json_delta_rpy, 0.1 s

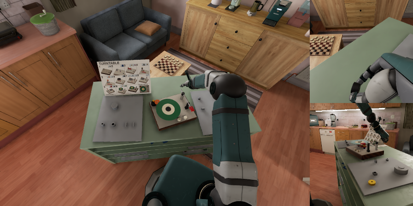R 658 363 132, -1 65 -76, 83 -42 -37, 9, tips 15 29 124, 16 63 126, 6 45 63. Base. Head 32 58. Camera -2 210 903, 45 28 -85, 53 -85 0

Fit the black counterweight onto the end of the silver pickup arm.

{"arm": {"position": {"x": -5.0, "y": 4.0, "z": 0.3}, "rotation": {"roll": 1.4, "pitch": 1.7, "yaw": -2.6}, "grip": 0.00}}
